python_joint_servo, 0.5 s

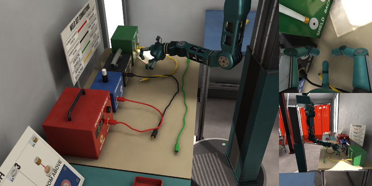R joints 50 -9 95 78 -22 100, 415 -286 44, 58 -32 -74, -65 36 -67, 36, tips 0 -26 137, 23 13 136, -23 13 137. Torso joints 789. Base. Camera 543 1099 943, -5 -78 -62, -99 10 -5
arm.servo_j([0.878, -0.151, 1.654, 1.357, -0.377, 1.744])
arm.gripper.move(0.036)
arm.move_thumb(0.000, -0.026, 0.137)
arm.move_index(0.023, 0.013, 0.136)
arm.move_middle(-0.023, 0.013, 0.137)
torso.move(0.789)
base.move(0.000, 0.000, 0.000)

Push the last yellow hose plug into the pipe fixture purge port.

arm.servo_j([0.910, -0.150, 1.674, 1.352, -0.467, 1.705])
arm.gripper.move(0.034)
arm.move_index(0.022, 0.012, 0.136)
arm.move_middle(-0.023, 0.013, 0.136)
